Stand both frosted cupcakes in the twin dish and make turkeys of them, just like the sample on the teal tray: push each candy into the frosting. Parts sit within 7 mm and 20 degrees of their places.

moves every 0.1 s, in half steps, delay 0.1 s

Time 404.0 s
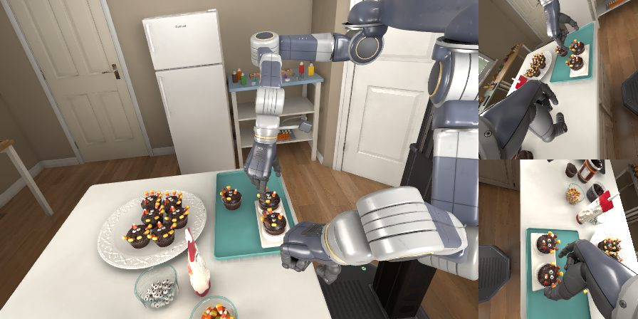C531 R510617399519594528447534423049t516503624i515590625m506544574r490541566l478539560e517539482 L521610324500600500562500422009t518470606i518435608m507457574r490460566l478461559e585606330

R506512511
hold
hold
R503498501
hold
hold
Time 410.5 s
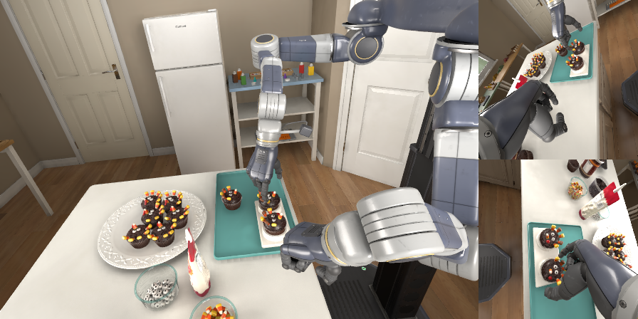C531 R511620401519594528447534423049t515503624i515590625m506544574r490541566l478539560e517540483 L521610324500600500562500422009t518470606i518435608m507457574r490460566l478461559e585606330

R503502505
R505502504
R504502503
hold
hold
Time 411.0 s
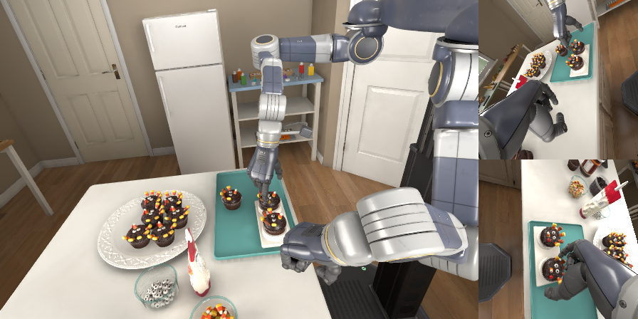C531 R511621402519594528447534423049t515503624i515590625m506544574r490541566l478539560e517541484 L521610324500600500562500422009t518470606i518435608m507457574r490460566l478461559e585606330

R503496501
R502494499
R501490497i500500501
R498490496
R499492498
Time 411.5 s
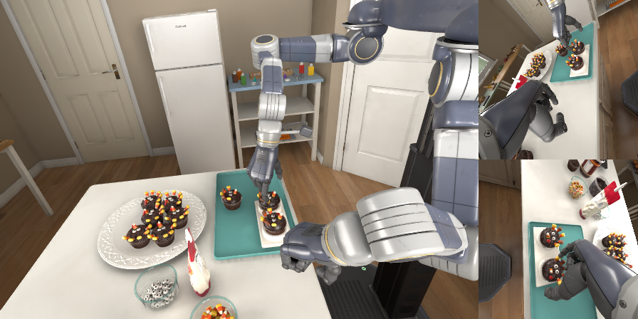C531 R511620401519594528447534422049t515503624i515591626m506544574r490541566l478539560e517540483 L521610324500600500562500422009t518470606i518435608m507457574r490460566l478461559e585606330

hold
Ri500500499
hold
hold
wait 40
R503502505e500494500
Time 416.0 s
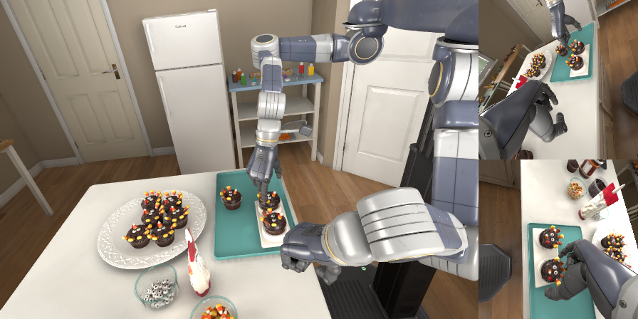C531 R511619401519594528447534423049t515503624i515590625m506544574r490541566l478539560e517540483 L521610324500600500562500422009t518470606i518435608m507457574r490460566l478461559e585606330

R504506507
R505506506
R505506504
R503504505
R503504505
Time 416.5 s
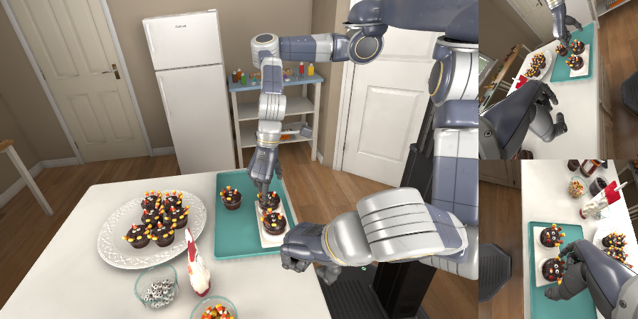C531 R511621402519594528447534423049t515503624i515591625m506544574r490541566l478539560e517540483 L521610324500600500562500422009t518470606i518435608m507457574r490460566l478461559e585606330

hold
hold
hold
Ri500499501
hold
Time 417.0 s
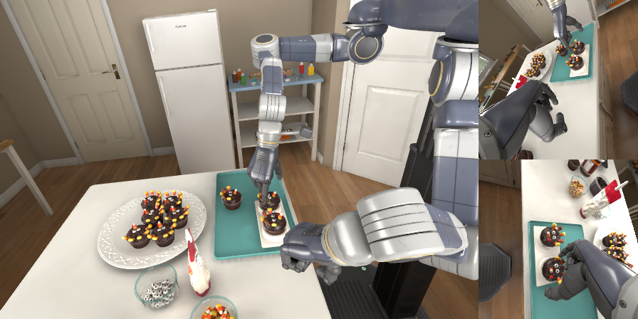C531 R511621402519594528447534422049t515503624i515591625m506544574r490541566l478539560e517540484 L521610324500600500562500422009t518470606i518435608m507457574r490460566l478461559e585606330

hold
hold
hold
hold
hold
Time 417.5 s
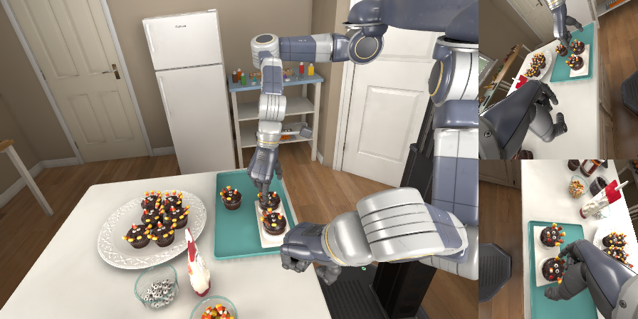C531 R511621402519594528447534422049t515503624i515590626m506544574r490541566l478539560e517540483 L521610324500600500562500422009t518470606i518435608m507457574r490460566l478461559e585606330

hold
hold
Ri500500499
Ri501500499
hold
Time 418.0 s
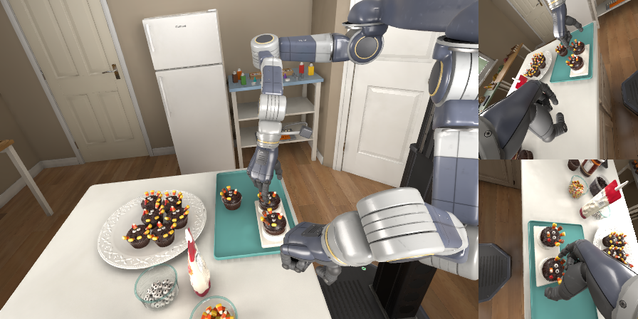C531 R511621402519594528447534422049t515503624i515590625m506544574r490541566l478539560e517540483 L521610324500600500562500422009t518470606i518435608m507457574r490460566l478461559e585606330

hold
hold
hold
Ri499500500
hold
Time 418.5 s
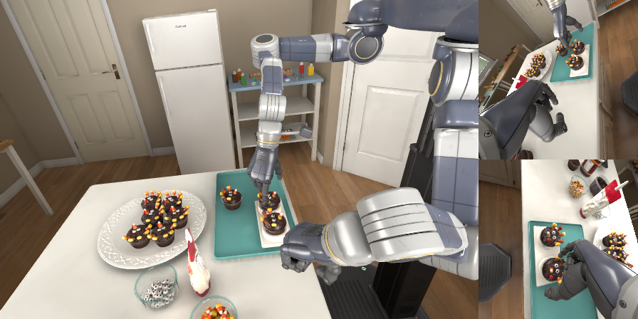C531 R511621402519594528447534422049t515503624i516590625m506544574r490541566l478539560e517540483 L521610324500600500562500422009t518470606i518435608m507457574r490460566l478461559e585606330

Ri499499501
Ri500499501
hold
hold
hold
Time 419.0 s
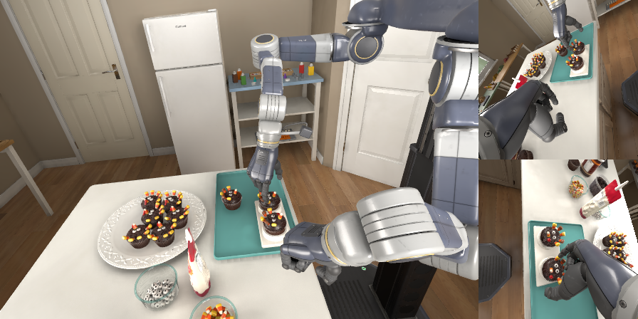C531 R511621402519594528447534422049t515503624i515590626m506544574r490541566l478539560e517540483 L521610324500600500562500422009t518470606i518435608m507457574r490460566l478461559e585606330

hold
hold
hold
hold
hold
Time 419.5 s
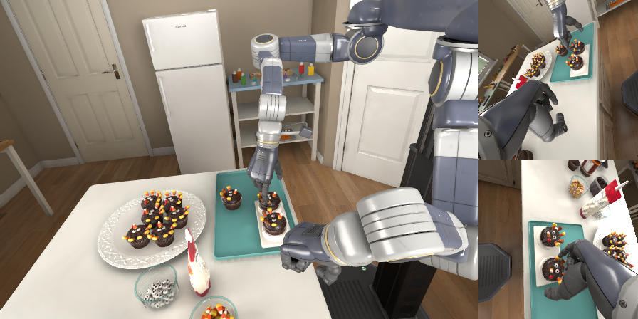C531 R511621402519594528447534422049t515503624i515590626m506544574r490541566l478539560e517540483 L521610324500600500562500422009t518470606i518435608m507457574r490460566l478461559e585606330

hold
hold
Ri500500499
hold
hold
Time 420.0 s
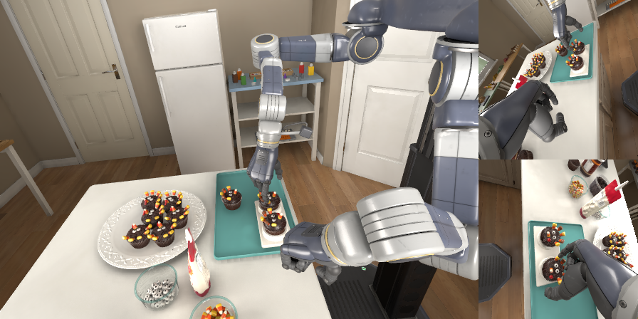C531 R511621402519594528447534422049t515503624i515590625m506544574r490541566l478539560e517540483 L521610324500600500562500422009t518470606i518435608m507457574r490460566l478461559e585606330

hold
hold
hold
Ri500500501
hold
